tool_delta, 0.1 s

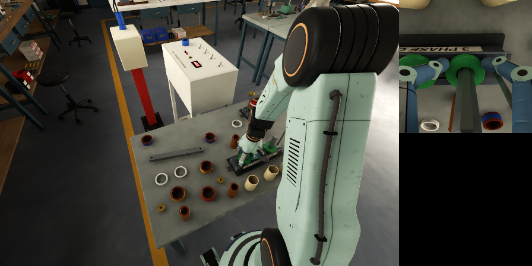R 212 654 412, 0 100 0, -99 0 10, 52, tips 0 -35 146, 30 17 146, -30 17 146. Base. Camera 709, 0 76 65, 100 0 0

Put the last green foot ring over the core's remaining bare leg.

R501501489500500500502t500498500i502502500m498502500
